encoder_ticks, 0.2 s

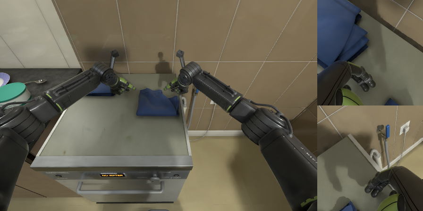R joints 67 17 -63 63 46 -66 113, 689 -58 51, 25 67 -70, 56 -69 -46, 40, tips 15 19 124, 23 74 125, 6 75 125, -10 41 66, -21 39 59. L joints 71 30 -72 67 58 -59 110, 689 149 54, 26 -68 -69, -56 -69 46, 41, tips 15 -19 124, 24 -75 125, 7 -75 125, -10 -40 66, -21 -39 59. Torso joints 409. Base. Head 0 46. Camera 106 1 529, 69 0 -72, 0 -100 0
2814,2237,1328,2760,2571,1295,3336,40,15,19,124,23,74,125,6,75,125,-10,41,66,-21,39,59,2860,2389,1225,2809,2710,1375,3300,41,15,-19,124,24,-75,125,7,-75,125,-10,-40,66,-21,-39,59,409,0,0,2048,2048,2570

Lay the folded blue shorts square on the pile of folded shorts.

2816,2260,1323,2799,2570,1289,3311,43,15,18,124,23,76,125,6,76,125,-10,41,66,-21,39,59,2865,2405,1220,2844,2699,1369,3288,44,15,-17,124,24,-76,125,7,-76,125,-10,-40,65,-21,-39,59,409,0,0,2048,2048,2571
